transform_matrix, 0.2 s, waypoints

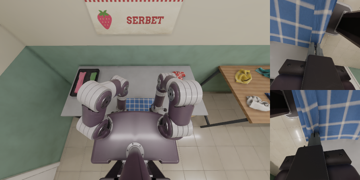R 230 -177 822, 0 0 -100, 100 6 0, 2. L 210 107 822, 0 0 -100, -100 -7 0, 8. Base. Head 0 62. Camera 7 0 1725, 47 0 -88, 0 -100 0
right matrix: -0.062 0.998 0.001 0.230 0.998 0.062 0.000 -0.177 0.000 0.001 -1.000 0.822; gripper: 0.002
left matrix: 0.075 -0.997 0.002 0.210 -0.997 -0.075 -0.001 0.107 0.002 -0.002 -1.000 0.822; gripper: 0.008
base: 0.000 0.000 0.000
head: 0.001 1.083

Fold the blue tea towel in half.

right matrix: -0.027 1.000 0.009 0.217 1.000 0.027 0.000 -0.177 0.000 0.009 -1.000 0.823; gripper: 0.001
left matrix: 0.057 -0.998 0.001 0.209 -0.998 -0.057 -0.001 0.107 0.001 -0.001 -1.000 0.823; gripper: 0.005
